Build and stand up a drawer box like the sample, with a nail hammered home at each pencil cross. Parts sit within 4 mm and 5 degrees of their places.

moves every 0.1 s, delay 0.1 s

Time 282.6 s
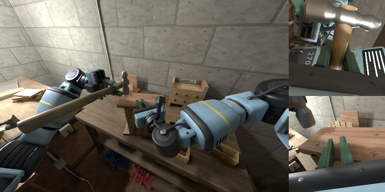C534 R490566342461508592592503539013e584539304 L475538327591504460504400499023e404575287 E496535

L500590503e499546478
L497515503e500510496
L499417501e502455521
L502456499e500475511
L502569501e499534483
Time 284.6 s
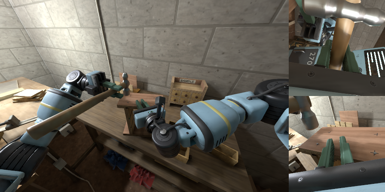C534 R490566342461507592592503539013e584539304 L475547327591503460503400501023e404580285 E496535

L501470498507498499500
L503468497511497499500
L503466495515496499500e495482505
L504468494517496498500e494483503
L504470494518495498500
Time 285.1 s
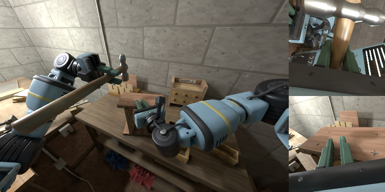C534 R490566342461508592592503539013e584539304 L477530325594509466502402479023e403571288 E496535

L504472493518495498500
L506478489518495498500
L507483486517495497500
L507488484517495497500
L508491482517494497500
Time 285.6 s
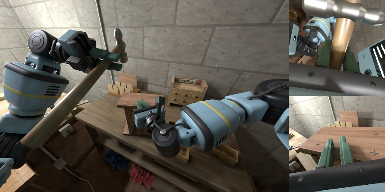C534 R490566342461508592592503539013e584539304 L481519318597515479502414448023e401569288 E496535

L508492481517494497500e491503495
L508492481517495497500e491501495
L508492481518495497500
L509492481517495497500
L508492482517495498500
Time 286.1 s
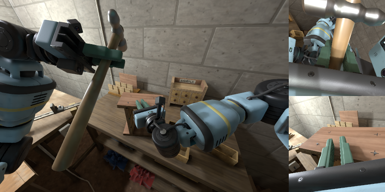C534 R490567342461508592592503539013e584539304 L486514307599514495505436424023e397571285 E496535

L508491482517495498500
L508494484517495498500
L507498487517495498500
L506504492518495499500
L505509496518495500500
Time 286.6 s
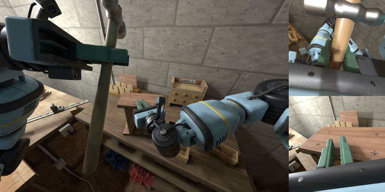C534 R490567342461508592592503539013e584539304 L490512299599510508512464408023e395571284 E496535

L505512499517495501500
L504512501516495501500
L503511501515496500500
L503510501513496500500
L503508501510497501500
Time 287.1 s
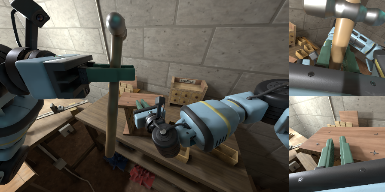C534 R490567342461508592592503539013e584539304 L492518298598507519520492402023e394577281 E496535

L502506501508498501500
L501503501
L500501501501499500500
hold
hold
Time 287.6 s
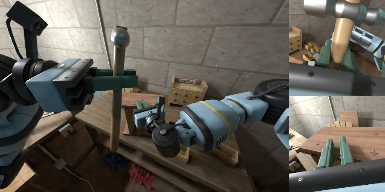C534 R490567342461508592592503539013e584539304 L493520298597507522522500403023e394578280 E496535

hold
hold
L499500502
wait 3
L500500502500500500510
L500500502500500500506
hold
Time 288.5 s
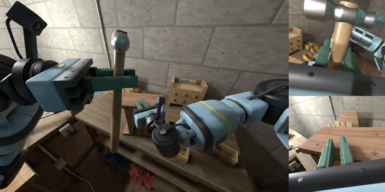C534 R490567342461507592592503539013e584539304 L493521298597507522522499403029e394578280 E496535

hold
hold
hold
L499499501501500498500
L499499502502500495500
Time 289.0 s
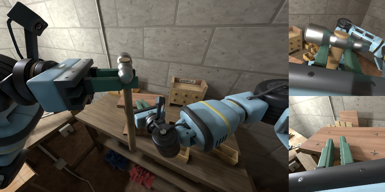C534 R490567342461508592592503539013e584539304 L492520298597505522522500403029e394579280 E496535

L500499502501500494500
hold
hold
hold
L500500501500500500471
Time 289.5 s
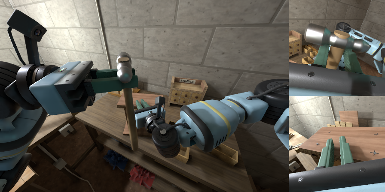C534 R490567342461508592592503539013e584539304 L493520298597500522522500403029e394582279 E496535

hold
hold
hold
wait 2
L498501504497501500500
L498503507493502500500
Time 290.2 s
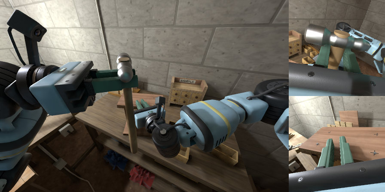C534 R490567342461508592592503539013e584539304 L492520298598501522522498402025e394582279 E496535

L497505511489504501500
L497507513487505502500
L496507514485504502500
L496508515484504501500
L495508515483505501500
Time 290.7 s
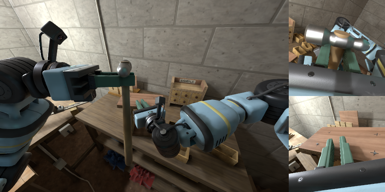C534 R490567342461508592592503539013e584539304 L491524305599508513515474405025e395582279 E496535

L495509515483505502500
L495508515483505502500
L496507515484505502500
L496507515483505502500e502495504
L496507515483505502500e502495504
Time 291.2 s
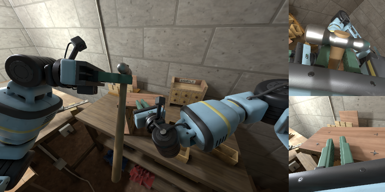C534 R490566342461507592592503539013e584539304 L488528312599513500507445417025e396580281 E496535

L495508515483505502500e503497504
L495508515483505501500e505497504
L495507515484505501500
L495506514484505502500
L496507514483505502500
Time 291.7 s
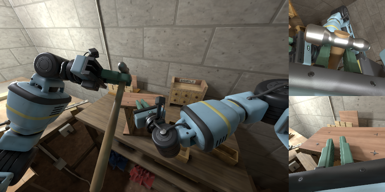C534 R490566342461508592592503539013e584539304 L485533319598514486502422438025e399578283 E496535

L496507515483505502500
L496507515483505502500
L495506515483505502500
L495506515483505502500
L495507515483505502500
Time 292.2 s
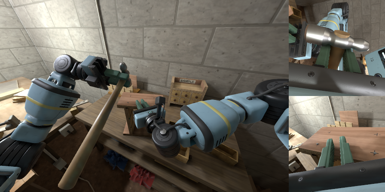C534 R490566342461508592592503539013e584539304 L483536326595511472501406466025e404576286 E496535

L496507515483504502500
L496506515483504502500e507492506
L495506515484505502500e507491505
L495507513485505501500
L497512511488503501500
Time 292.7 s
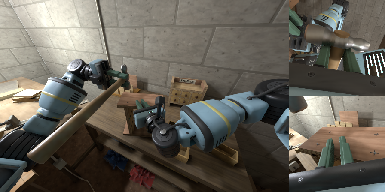C534 R490566342461508592592503539013e584539304 L480540333592503461502400495025e409572290 E496535

L498518509491502501500
L499519505
L500516502
L500509501
hold
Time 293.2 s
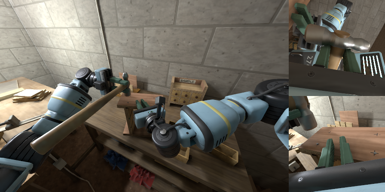C534 R490566342461507592592503539013e584539304 L480548335591501459502400503025e410575289 E496535

hold
L499468500501500505500e498474508
L499450499503500509500e498458512
L499512499503500507500e495496500
L500599502e494550482
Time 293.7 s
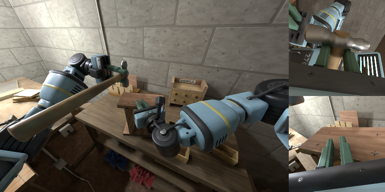C534 R490567342461508592592503539013e583539305 L479542335591512460512401498025e409568292 E496535

L498558503e497532489
L498441502e503468511
L501429502
L502522499
L500589502e496548484
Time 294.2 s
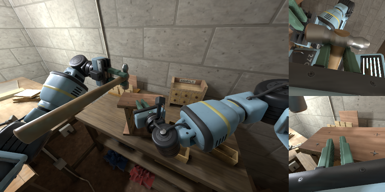C534 R490567342461507592592503539013e583539305 L479555335591511459512401500025e408572291 E496534

L497513503e498507498
L499418503e503451516
L502456501e502474509
L502567500e497535487
L498575503
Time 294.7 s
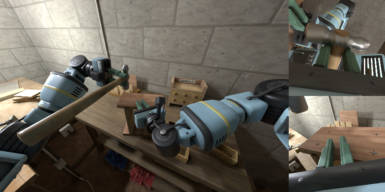C534 R490567342461507592592503539013e583539305 L479553335591511459512401499025e408574289 E496534

L497466502
L500422502e504454516
L502497499e498496500
L501589501e496547483
L497554503e498530490
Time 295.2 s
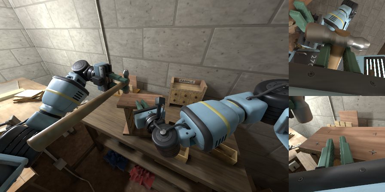C534 R490567342461507592592503539013e583539305 L479558335591510459511401500025e408577288 E496534

L498472502e500485505
L501466502
L502481500
hold
hold
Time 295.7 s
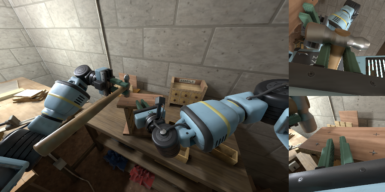C534 R490567342461508592592503539013e584539304 L479549335591510459511401500025e409573290 E496535

hold
L500500501
hold
hold
hold
R503506503494501497503 L500489501
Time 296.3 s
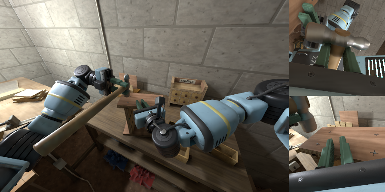C534 R490567342461508592592503539013e584539304 L479549335591510459511401500025e409573290 E496535

R509499508491504496500 L500479501500499500500
R522495516491508496500 L501478502500493499500
R534492523492513498500e515484493 L502484503500487498500
R541492527492516499500 L502489503500484497500e480512489
R543492527492516500500 L502492504500483496500e480512486
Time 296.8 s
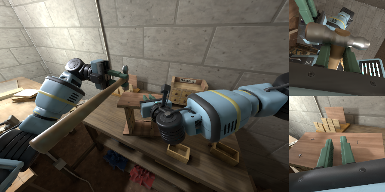C534 R503563350478523595598504522016e590531300 L480540336596508475509400501025e403573287 E496535

R544490528493517500500 L502493505500482496500
R545495525492517500500 L502497505499482497500
R545493519492516500500 L502494504500483497500
R547493513491517500500 L501494504500483497500
R547493508491517500500 L501495504500484497500
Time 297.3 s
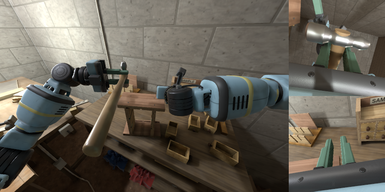C534 R528560363507537592599505490016e598528296 L481538338600503508503400503025e394579280 E496535

R546492504492516500500 L500496503500487497500
R547493502491516500500 L500497503500490497500
R547494502491516500500e511493491 L500497502500492498500e491498494
R546499502491516500500e510496492
R546506502492517501500e511501493
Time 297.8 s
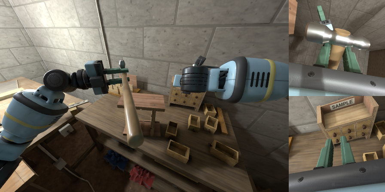C534 R553557364533552579592501461016e606525291 L481536340597499526499400502025e389580276 E496534

R547516502493517504500e513507493 L500500500500500500500
R547524501494516505500e513509493
R545530500494516505500e513514494
R544531500494516506500e513516494
R543532499494515506500e512515494
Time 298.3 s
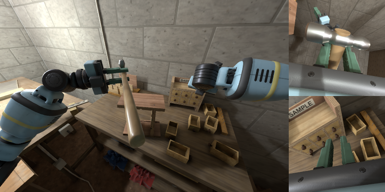C534 R578569365549564559576502435016e613530287 L481536340597500526499400502025e389580276 E496535

R543532496494515506500e512513493 L500499500
R542532491494516506500
R539530486493516507500
R538530483493516507500
R537530482493515507500
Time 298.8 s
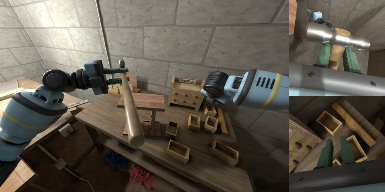C534 R600586360554577535553501415016e620538282 L481536340597499526499400502025e389580276 E496535

R535530481493515507500
R533529483494514506500
R526529488496510504500
R519529493497506502500e503507497
R512525498
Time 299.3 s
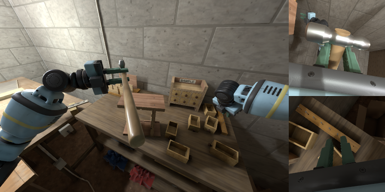C534 R616603353552584515534496406016e624544278 L481536340597500526499400502025e389580276 E496535

R506518500
R502510500
R501503500
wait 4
L500499499
hold
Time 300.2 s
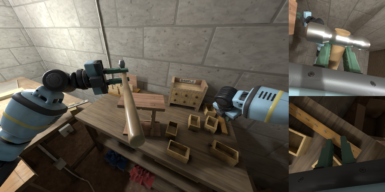C534 R617608353552584515534496406016e624546278 L481536340597499526499400502025e389580276 E496535

L500499499
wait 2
R501507502501500501500
R503514504502500502500
R505519505502500502500
R506520505503500501500
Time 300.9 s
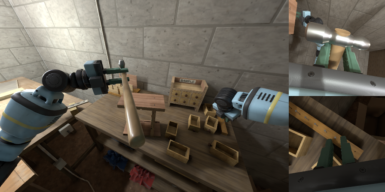C534 R619613355550585517534498406016e624548278 L481536340597500526499400502025e389580276 E496535

R506517504502500501500
R506511502
R504506501
R501502500
hold
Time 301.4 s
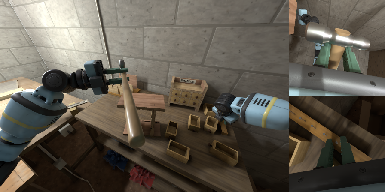C534 R621618356549585518534500406016e624550278 L481536340597500526499400502025e389580276 E496535

hold
R500500500500500500484
hold
hold
hold
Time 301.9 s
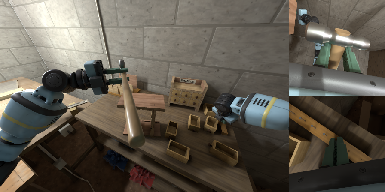C534 R621618356549585518534500406003e624550278 L481536340597499526499400502025e389580276 E496535

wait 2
R500496500
R500493500
R500489500
R500487499
R499483497
R497481493499500502500
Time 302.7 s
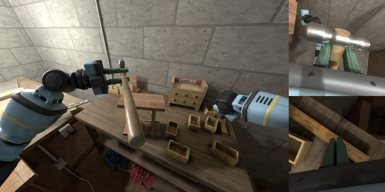C534 R621613356549585518534500406003e625548277 L481536340597499526499400502025e389580276 E496535

R492481482496501506500e509489488
R487482469493501510500
R484483462492501513500
R482487460492501515500
R482500465493500516500
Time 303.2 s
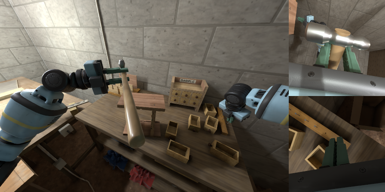C534 R615603342535593510533497406003e632544267 L481536339597499526499400502025e389580276 E496535

R483514473494500516500
R484523480496501516500
R486526484497501516500
R488525487498500513500
R491522490498500510500
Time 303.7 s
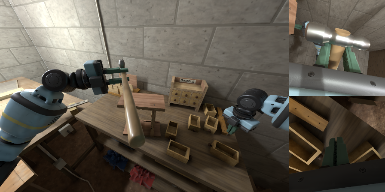C534 R606612329507600501534499406003e636548259 L481536339597500526499400502025e389580276 E496535

R495519494499500506500
R499517498
R502513500
R505509501e499498502
R506507502
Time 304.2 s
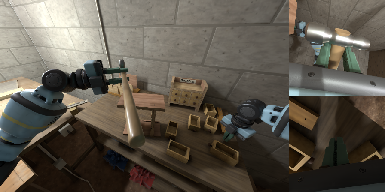C534 R605621328500600500534500406003e636549259 L481536339597500526499400502025e389580276 E496535

R505506502
R504507501
R503506501
R502504500
hold
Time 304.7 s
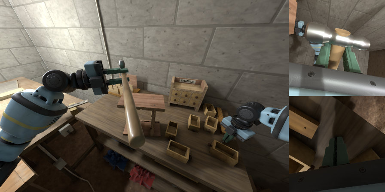C534 R607625329500600500534500406003e636550260 L481536340597499526499400502025e389580276 E496535

hold
R500500500
R500500500500500500510
hold
hold
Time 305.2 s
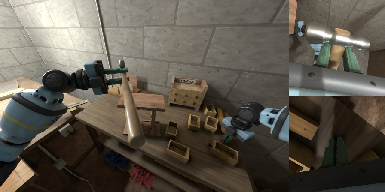C534 R607625329500600500534500406013e636550260 L481536340597499526499400502025e389580276 E496535

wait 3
R499500500
R496500499
R494500497
R493500497
R493500497
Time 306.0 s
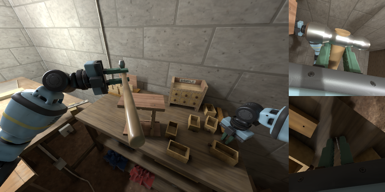C534 R605625328500600500534500406013e636550260 L481536340597499526499400502025e389580276 E496535

R495500498
R498500499
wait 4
R500501500
R500502500
R500502500
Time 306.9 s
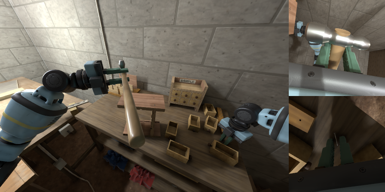C534 R604625327500600500534500406013e636550260 L481536340597499526499400502025e389580276 E496535

R500502500
R500502500
R500502500
R500502500
R500500500 L500500500
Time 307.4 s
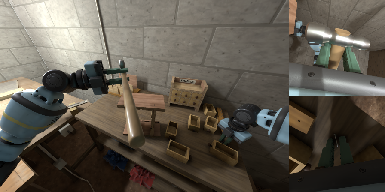C534 R604626327500600500534500406013e636551260 L481536340597499526499400502025e389580276 E496535

hold
hold
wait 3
R500500499500500500487
hold
hold
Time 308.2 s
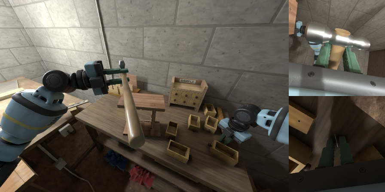C534 R604626327500600500534500406002e636551260 L481537340597499526499400502025e389580276 E496535

hold
hold
hold
R500500500500500500515 L497498500500503500500
L494496500500507500500
L490494501500511500500
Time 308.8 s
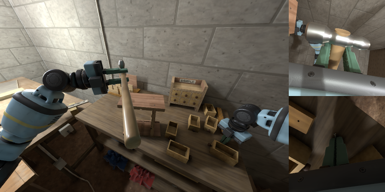C534 R604626327500600500534500406016e636551260 L480536340598500521499400502025e390580277 E496535

L488494502500513500500
L486493502500515500500
R500499500 L485493501499516500500
R500494500 L484492501500517500500
R500488500 L484492501500517500500
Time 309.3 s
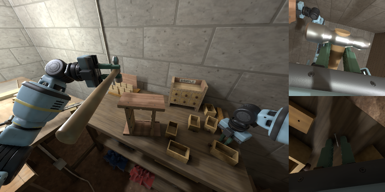C534 R604625327500600500534500406016e636550260 L472533340600500492500400502025e398575284 E496535

R501485500 L484492502500516500500
R501485499 L485493502499516500500
R500486499 L487494501499514500500
R500486500 L489495501500512500500
R500486500 L490495501500510500500
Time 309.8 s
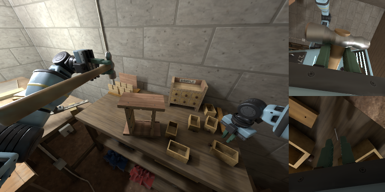C534 R604618327500600500534500406016e637549258 L464530341593499464500400502025e407562291 E496535

R500487500 L493496501500507501500
R500492500 L497498500500504501500
R500497500
L500499500
hold
R499499500500499500534
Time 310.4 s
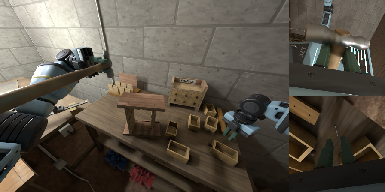C534 R604614327500600500534500406016e637548258 L462529341591500457501400502025e410557293 E496535

R493495498502497499500
R486490497504495497500
R479485495506491495500
R474482494508489493500
R471480493509488492500
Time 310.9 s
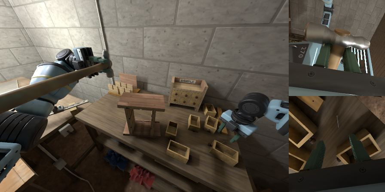C534 R596608325507599509546505411050e637547258 L462529341591500458501400502025e410557293 E496535

R468479492509487492500
R467478492509486492500e496492509
R468478493509486492500e493490513
R468477493509486492500
R467478493509486492500
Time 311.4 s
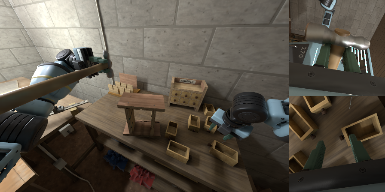C534 R578596321517594530568511427050e634544263 L462529342591500458501400502025e410557293 E496535

R465478494510487493500
R463479495511487493500
R460482498512488494500e478489530
R455485501514489495500e471487535 Le497499499
R452487504515490496500e465489538
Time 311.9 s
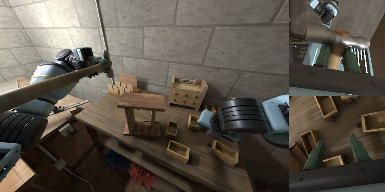C534 R557585319519582554584515448050e623538278 L462529341591500458501400502025e410556293 E496535

R450488506515491497500e459491539
R450491506515491498500e455494537 Le500501501
R450489506516490498500
R450488505516490497500
R450489505516491497500e444488524
